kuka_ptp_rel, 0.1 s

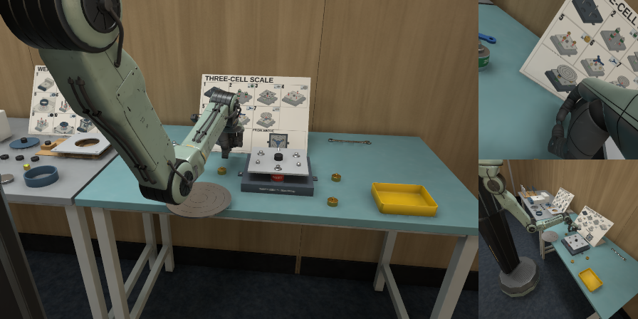R joints -38 23 88 6 -74 -9, 559 430 882, 0 0 -100, 68 74 0, 1, tips 22 41 128, 24 69 131, 8 53 78, -13 51 69. Torso joints 675. Base. Camera 19 -536 1405, 47 77 -44, 86 -52 0

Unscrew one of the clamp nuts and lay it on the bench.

PTP_REL {A1 -0.65, A2 -0.25, A3 -1.07, A4 -1.73, A5 1.23, A6 1.96}
GRIP(0.0)
